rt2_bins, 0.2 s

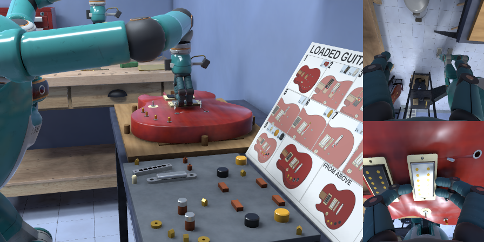R 546 -13 906, 1 -1 -100, -1 -100 1, 41, tips 0 -29 128, 12 29 129, -12 29 129. L 339 417 1026, 1 0 -100, 0 -100 0, 126, tips 0 75 145, 12 -74 147, -12 -74 147. Base. Camera 287 -1158 1209, 21 93 -29, 98 -22 0

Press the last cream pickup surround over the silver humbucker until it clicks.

0 128 128 125 128 128 128 203 128 128 128 128 128 128 128 128 128 128 128 128 128 128 128 0 128 128 128 128 128 128 128 128 128 128 128 128
